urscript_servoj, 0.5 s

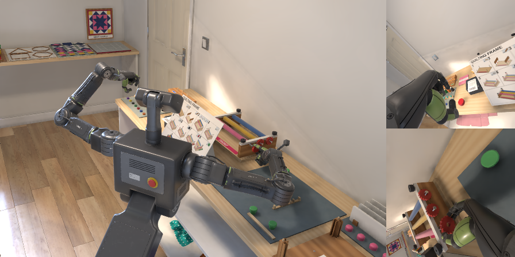R joints 52 72 -55 99 94 -31 124, 584 -302 890, 59 81 0, 43 -31 -85, 39, tips 15 19 124, 24 73 125, 7 73 125, -10 43 56, -22 42 51. L joints 88 79 -37 109 90 -79 16, 440 359 1136, 40 -12 -91, -88 24 -42, 16, tips 17 -26 107, 17 -69 108, 6 -44 74, -10 -40 66, -22 -39 60. Torso joints 280. Base. Camera -1182 -676 1857, 83 35 -44, 41 -91 6
servoj([0.9083, 1.2577, -0.9665, 1.7196, 1.6428, -0.5498, 2.1713]) # right
rq_move(150) # right
set_thumb([0.015, 0.019, 0.124]) # right
set_index([0.024, 0.073, 0.125]) # right
set_middle([0.007, 0.073, 0.125]) # right
set_ring([-0.010, 0.043, 0.056]) # right
set_little([-0.022, 0.042, 0.051]) # right
servoj([1.5318, 1.3820, -0.6468, 1.9048, 1.5769, -1.3701, 0.2851]) # left
rq_move(214) # left
set_thumb([0.017, -0.026, 0.107]) # left
set_index([0.017, -0.069, 0.108]) # left
set_middle([0.006, -0.044, 0.074]) # left
set_ring([-0.010, -0.040, 0.066]) # left
set_little([-0.022, -0.039, 0.060]) # left
set_torso([0.280])
set_base([0.000, 0.000, 0.0000])

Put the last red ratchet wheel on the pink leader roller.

servoj([0.9256, 1.2256, -0.9779, 1.7185, 1.5771, -0.5585, 2.2242]) # right
rq_move(190) # right
set_thumb([0.017, 0.038, 0.120]) # right
set_index([0.023, 0.063, 0.123]) # right
set_middle([0.006, 0.063, 0.122]) # right
set_little([-0.021, 0.042, 0.051]) # right
rq_move(213) # left
set_little([-0.021, -0.039, 0.059]) # left
set_base([0.000, 0.000, -0.0001])
